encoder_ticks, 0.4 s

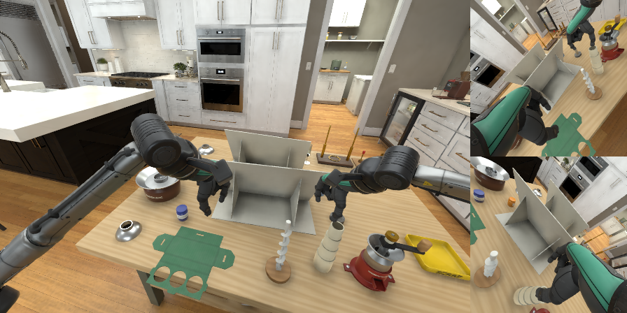R joints 88 89 -87 125 -116 58 -137, 452 -330 246, 0 1 -100, 100 0 0, 38, tips 15 10 125, 15 83 126, 6 44 75, -10 40 66, -21 39 60. L joints 63 23 -50 114 52 -92 26, 444 -28 312, 0 1 -100, -74 68 1, 20, tips 15 -22 124, 16 -71 125, 6 -43 74, -10 -40 66, -21 -39 60. Torso joints 297. Base. Camera 124 -16 618, 86 -15 -50, -17 -99 1
3054,3063,1055,3467,731,2713,489,38,15,10,125,15,83,126,6,44,75,-10,40,66,-21,39,60,2767,2305,1482,3346,2639,999,2346,20,15,-22,124,16,-71,125,6,-43,74,-10,-40,66,-21,-39,60,297,0,0,2048

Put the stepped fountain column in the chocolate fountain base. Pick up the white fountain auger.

3018,3139,1033,3479,727,2640,444,38,15,10,125,15,83,126,6,44,75,-10,40,66,-21,39,60,2792,2147,1400,3197,2614,1076,2275,21,15,-22,124,15,-72,125,6,-43,74,-10,-40,66,-21,-39,60,297,0,0,2048
